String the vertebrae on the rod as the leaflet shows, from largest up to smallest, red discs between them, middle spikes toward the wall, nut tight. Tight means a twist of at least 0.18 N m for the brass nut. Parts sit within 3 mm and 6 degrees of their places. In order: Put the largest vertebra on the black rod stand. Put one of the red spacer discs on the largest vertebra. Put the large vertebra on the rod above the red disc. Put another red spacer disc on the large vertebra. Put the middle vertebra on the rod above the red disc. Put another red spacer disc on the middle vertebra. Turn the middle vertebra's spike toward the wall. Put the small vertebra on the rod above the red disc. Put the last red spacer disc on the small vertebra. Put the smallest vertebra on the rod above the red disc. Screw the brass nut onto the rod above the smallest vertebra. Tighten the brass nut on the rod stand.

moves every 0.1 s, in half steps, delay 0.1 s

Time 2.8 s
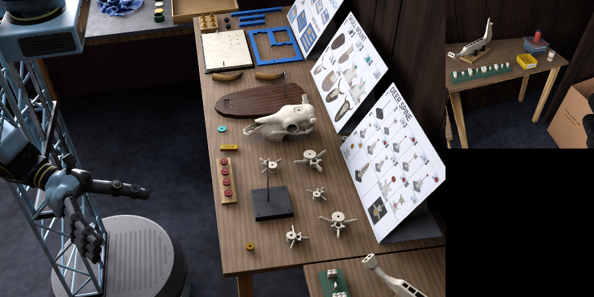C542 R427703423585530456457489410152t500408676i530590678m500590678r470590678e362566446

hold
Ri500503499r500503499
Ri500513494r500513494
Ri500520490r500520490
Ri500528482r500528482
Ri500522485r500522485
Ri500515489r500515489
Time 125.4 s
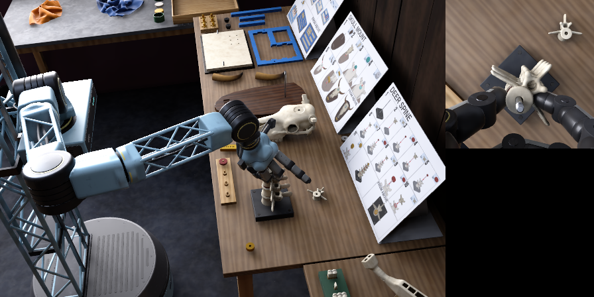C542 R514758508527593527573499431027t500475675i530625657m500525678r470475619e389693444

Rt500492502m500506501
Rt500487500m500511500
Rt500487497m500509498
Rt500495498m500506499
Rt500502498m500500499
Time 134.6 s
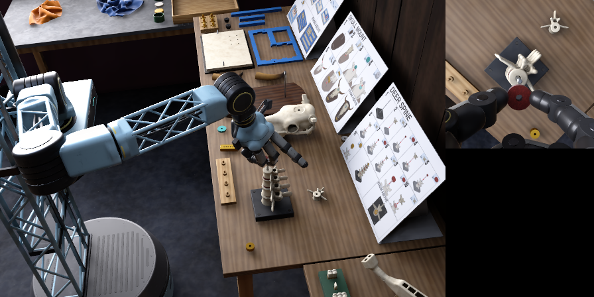C542 R511741505525595518573494432022t500475675i530625657m500521678r470475619e387679446

R509502509500502500500
R509502509
R508502508
R507504506
R507508506
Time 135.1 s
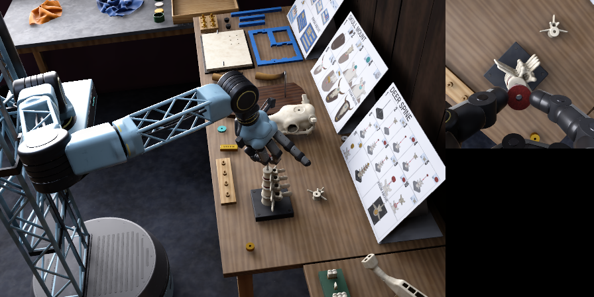C542 R513742507525595518572494431022t500475675i530625657m500521678r470475619e390679448

R504508505
R501506502
R500506500
R500506500
R500508500
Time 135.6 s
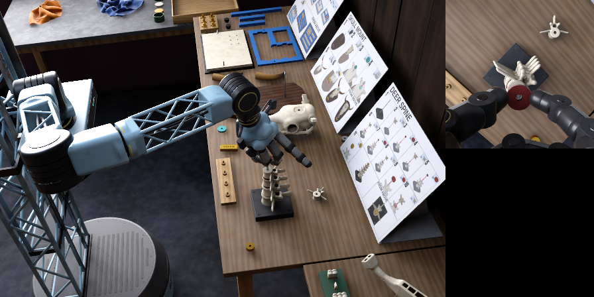C542 R514744508525595518572494431022t500475675i530625657m500521678r470475619e391680448

R500506500
R500508500
R501510502e501510497
Re501510497
hold
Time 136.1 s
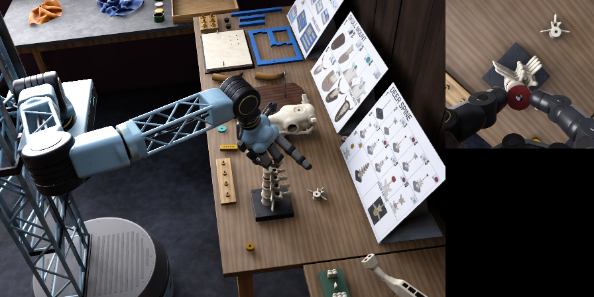C542 R514746508525595518572494431022t500475675i530625657m500521678r470475619e391681447

hold
R500508500
R500524500
R500532500
R500530500t500500501m500500501
R500518500
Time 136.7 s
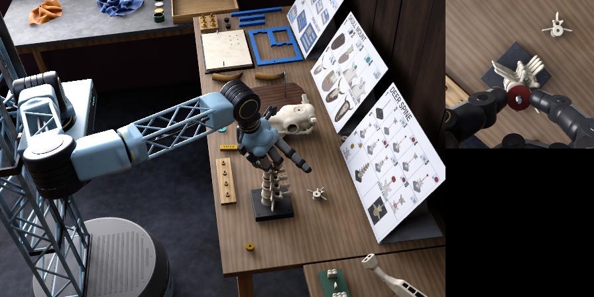C542 R514750508525595518572494431022t500475675i530625657m500521678r470475619e392684447

Rt500501501m500499500
Rt500502501m500497499
Rt500504500m500496498
R500500500t500505499m500495498
Rt500496499m500509499
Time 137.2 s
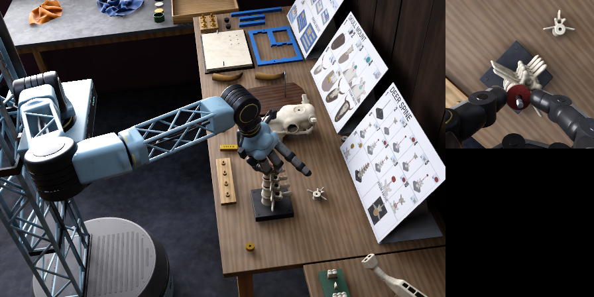C542 R514752508525595518572494431024t500474677i530625657m500521678r470475619e392685447

Rt500492499
Rt500488499m500509499
Rt500494500m500509501
Rt500501500m500504501
Rt500505500
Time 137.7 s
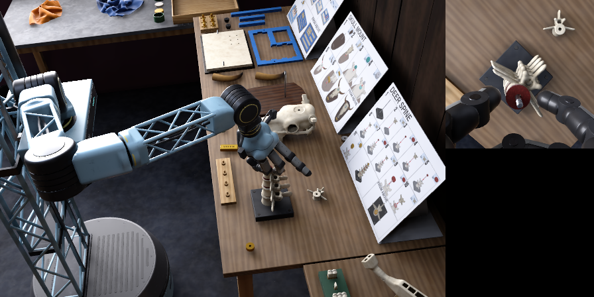C542 R514752508525595518572494431044t500465676i530625657m500532678r470475619e392685447

Rm500499500
Rt500503500
hold
hold
R500476500
R505456502500498500500
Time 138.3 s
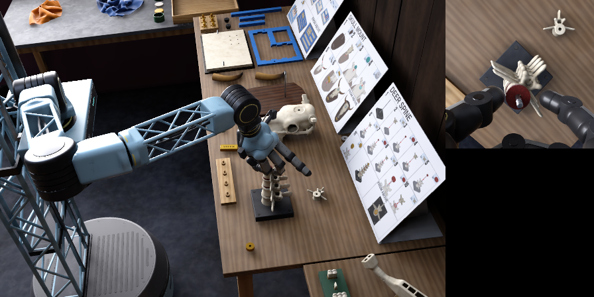C542 R514752508525595518572494431039t500471676i530625657m500533678r470475619e392685447

R537450510502488499500
R573468516504474500500
R598504518507456501500
R600538515507444501500
R594556511507442501500
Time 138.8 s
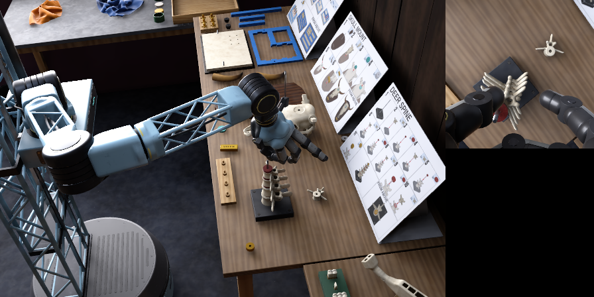C542 R526744510521595524583496445039t500471676i530625657m500533678r470475619e404686452

R587558510507446501500
R581562510506450499500
R574582509506456499500
R564600507503466501500
R544604505500482500500
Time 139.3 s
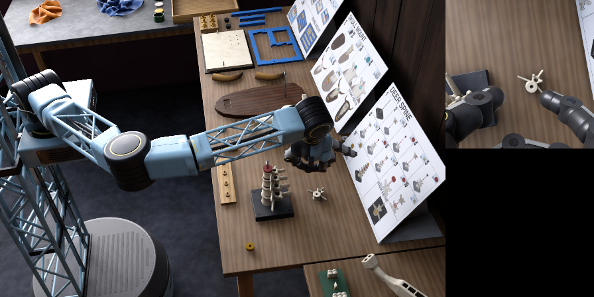C542 R548761513504592538599500489039t500471676i530625657m500533678r470475619e430704470

R523592503
R508570499
R504546498
R502522499
hold
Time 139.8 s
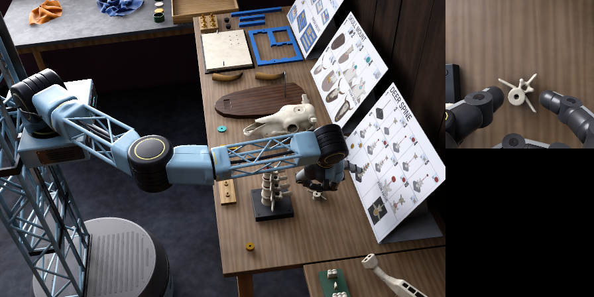C542 R554782514501592539600500497039t500471676i530625657m500533678r470475619e438715478

hold
R500500500
R499504498
R495516493
R493530490500498500500
R494536492
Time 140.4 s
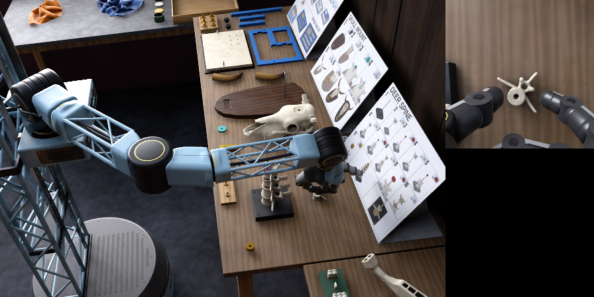C542 R553785513501593538600500497039t500471676i530625657m500533678r470475619e437717477

R497534497
R498526501
R499520503
R502510504
hold
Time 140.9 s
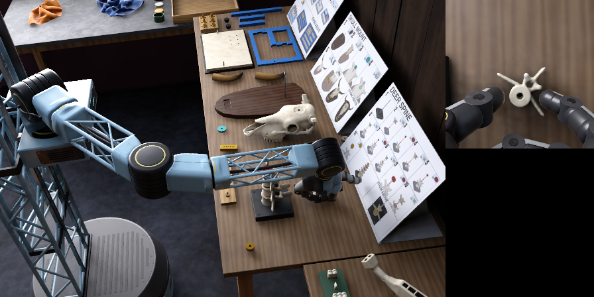C542 R553791512501592538600500498039t500471676i530625657m500533678r470475619e437720477

hold
hold
R500500500
R498504501
R498506501
R500508500
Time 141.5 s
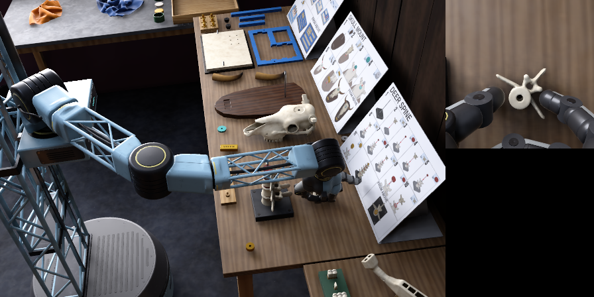C542 R553792513501592538600500498039t500471676i530625657m500533678r470475619e437721477

R500506500
R500500500t500501499
Rt500502499
hold
Rt500501500
Rt500499500
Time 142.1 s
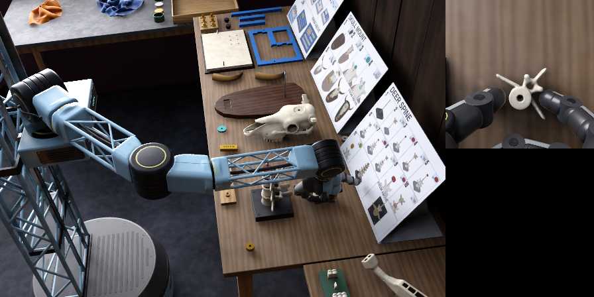C542 R553793513501592538600500498037t500472675i530625657m500533678r470475619e437721477

hold
hold
R500498500
hold
hold
hold
Rt500506500m500490500
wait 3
Rt500504500m500494499
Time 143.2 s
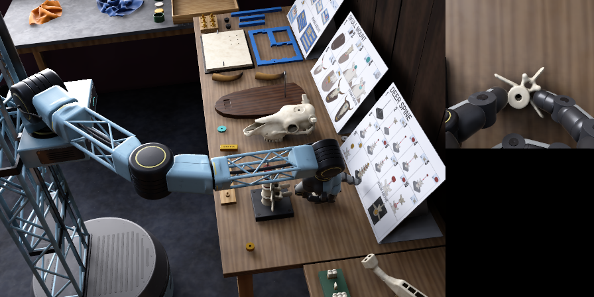C542 R553793512501592538600500498027t500475676i530625657m500525679r470475619e437721477

Rt500506500m500492498
Rt500507500m500490498
Rt500508499m500488497
Rt500509498m500487496
Rt500509497m500485495
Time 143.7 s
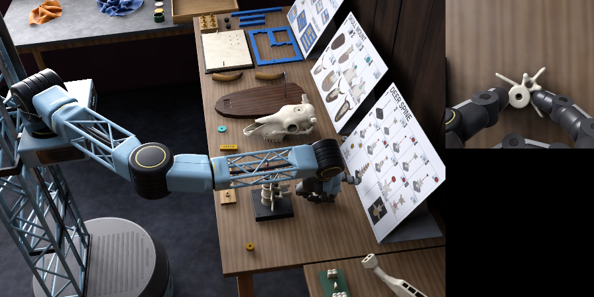C542 R553792512501592538600500498024t500477677i530625657m500524679r470475619e437721477

hold
hold
R500478500
R500452500
R500416500
R496396502
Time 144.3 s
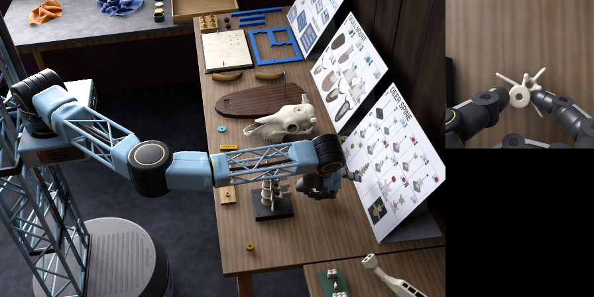C542 R553786512501593538600500498023t500477677i530625657m500524679r470475619e437718477

R492380497500504500500
R484378489501510502500
R462386473501526502500
R439402461503538501500
R421414450502548499500e391464408
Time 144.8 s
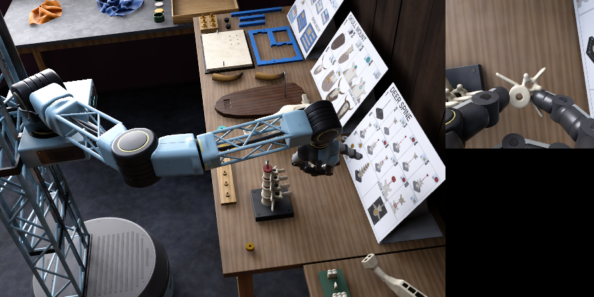C542 R548757509506593537599500485023t500478677i530625657m500524679r470475619e432703471

R413424451502552499500e384472411
R406442465503552501500e379468420
R397458480503548501500
R396472493503542501500
R403480503503532501500
